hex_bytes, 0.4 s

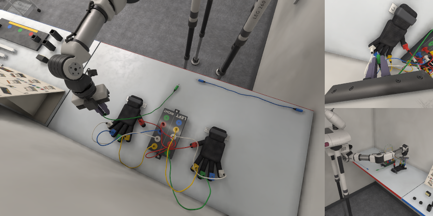R -273 547 154, 9 94 -32, 96 0 27, 11. Base. Camera 1534, -7 95 29, 100 7 0

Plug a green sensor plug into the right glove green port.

4FB8589A291150D9D4FFF800800800
